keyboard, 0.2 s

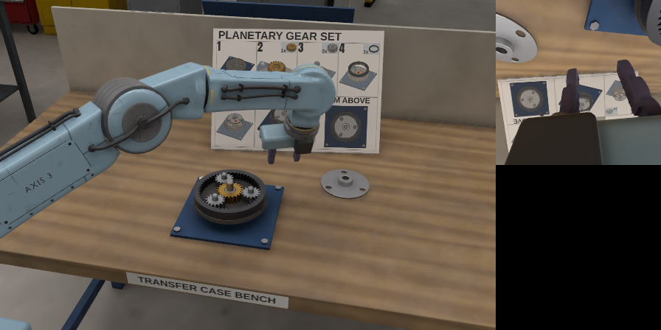R 96 548 850, -7 94 34, -98 -1 -18, 44. Base. Camera 644, 0 56 83, 100 0 0

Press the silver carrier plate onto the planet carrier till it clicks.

> d21 f2 w2 i4 e7
